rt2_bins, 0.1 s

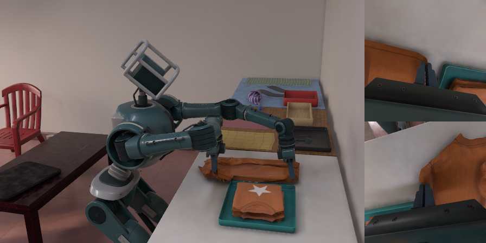R 326 13 59, 0 0 -100, 0 100 0, 2. L 644 51 40, 19 -12 -97, 1 -99 13, 4. Base. Camera 626 -1529 781, -26 92 -31, 97 26 -3

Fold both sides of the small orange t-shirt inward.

0 128 133 132 128 128 128 255 128 131 130 125 128 128 241 128 128 128
